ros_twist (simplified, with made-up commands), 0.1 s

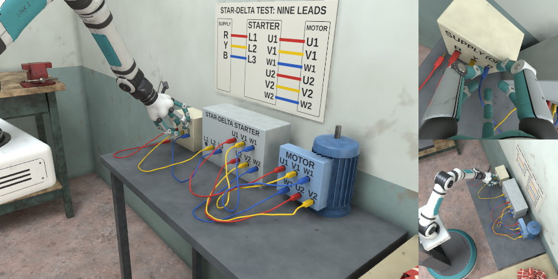R 741 206 105, 65 -17 -74, -47 -86 -21, 41, tips 0 -28 147, 36 -11 149, 16 23 146, -17 23 146, -28 -9 146. Base. Camera -56 -674 493, 69 63 -35, 68 -74 0

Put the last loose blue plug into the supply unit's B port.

twist: {linear: {x: -0.072, y: 0.028, z: 0.051}, angular: {x: 0.00, y: 0.00, z: 0.00}}
gripper: {position: 0.029}
thumb: {thumb_x: 0.000, thumb_y: 0.052, thumb_z: -0.021}
index: {index_x: -0.086, index_y: 0.029, index_z: -0.036}
middle: {middle_x: -0.040, middle_y: -0.050, middle_z: -0.030}
ring: {ring_x: 0.041, ring_y: -0.061, ring_z: -0.030}
little: {little_x: 0.064, little_y: 0.020, little_z: -0.031}
cmd_vel: {linear: {x: 0.003, y: 0.000}, angular: {z: -0.01}}
